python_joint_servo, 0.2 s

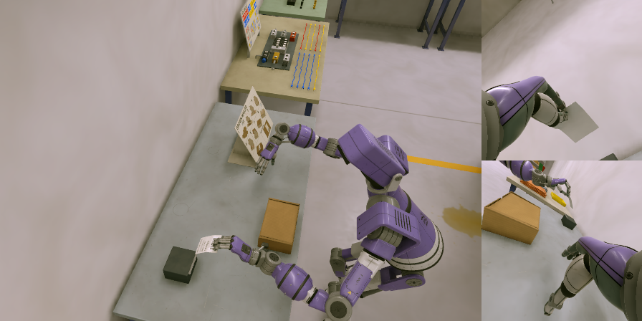R joints 71 44 -19 76 89 -83 -58, 574 -271 888, 8 17 -98, 40 90 19, 96, tips 16 -12 123, 21 104 125, 4 106 125, -13 107 121. L joints 53 47 -27 98 114 26 -69, 675 298 1002, 95 1 -33, -33 0 -95, 0, tips 15 -41 124, 21 -52 125, 4 -52 125, -12 -48 120. Torso joints 385. Base. Camera 435 997 2202, 15 -69 -71, -97 -24 2
right.servo_j([1.247, 0.760, -0.340, 1.318, 1.555, -1.444, -1.012])
right.gripper.move(0.096)
right.move_thumb(0.016, -0.012, 0.123)
right.move_index(0.021, 0.104, 0.125)
right.move_middle(0.004, 0.106, 0.125)
right.move_ring(-0.013, 0.107, 0.121)
left.servo_j([0.919, 0.814, -0.478, 1.704, 1.998, 0.461, -1.199])
left.gripper.move(0.000)
left.move_thumb(0.015, -0.041, 0.124)
left.move_index(0.021, -0.052, 0.125)
left.move_middle(0.004, -0.052, 0.125)
left.move_ring(-0.012, -0.048, 0.120)
torso.move(0.385)
base.move(0.000, 0.000, 0.000)

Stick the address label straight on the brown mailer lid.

right.servo_j([1.247, 0.760, -0.340, 1.319, 1.554, -1.444, -1.011])
right.move_index(0.022, 0.106, 0.124)
left.servo_j([0.838, 0.785, -0.455, 1.795, 1.883, 0.530, -1.164])
left.move_thumb(0.016, -0.052, 0.120)
left.move_index(0.020, -0.045, 0.123)
left.move_middle(0.004, -0.049, 0.124)
